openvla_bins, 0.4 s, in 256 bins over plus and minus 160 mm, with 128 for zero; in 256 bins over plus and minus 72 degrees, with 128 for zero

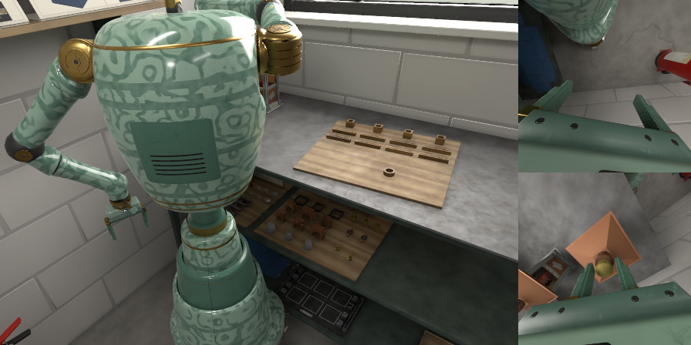R -178 -417 1367, 6 84 54, -89 29 -36, 38. L -476 212 1293, 5 84 55, -83 33 -44, 110. Base. Camera 1497, -6 -84 -54

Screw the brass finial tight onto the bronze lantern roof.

129 128 128 123 58 83 88 128 128 128 128 128 128 255 128 128 128
